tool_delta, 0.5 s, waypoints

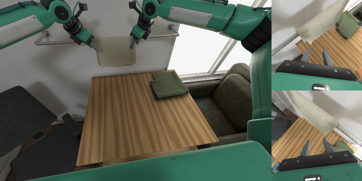R -6 268 568, -35 87 33, 55 -9 83, 44. L -221 269 536, 23 87 44, 78 10 -62, 43. Base. Head -9 49. Camera 1475, 0 75 66, 100 0 0

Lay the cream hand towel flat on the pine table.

R434494532535498561500 L441513535466498439500 B500500500 E500500
